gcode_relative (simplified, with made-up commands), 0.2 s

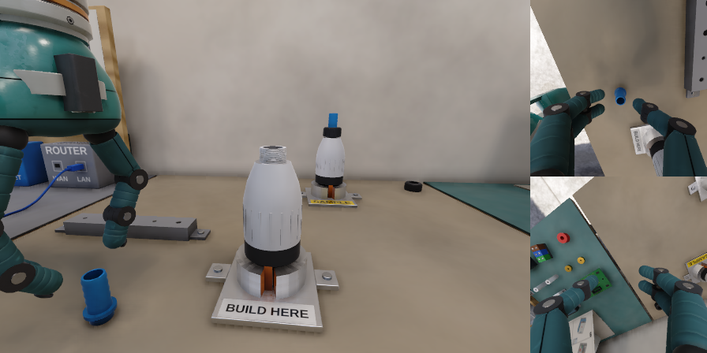R 450 -308 1060, 0 0 -100, 48 88 0, 56, tips 0 -37 145, 12 36 146, -12 36 146. L 341 168 917, -1 1 -100, 96 -27 -1, 39, tips 0 29 145, 12 -27 147, -12 -27 147. Base. Head 6 14. Camera 196 9 1015, 96 9 -25, 10 -100 0

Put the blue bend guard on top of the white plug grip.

T1 G91 G1 X0.0 Y0.0 Z0.0 A0.0 B0.0 C0.0 S56.3
T2 G91 G1 X1.1 Y-1.4 Z-3.0 A0.0 B0.0 C0.0 S35.9
T2 M100 (thumb) 0.0 -2.0 -0.3
T2 M100 (index) 0.0 1.9 0.5
T2 M100 (middle) 0.0 2.4 0.5
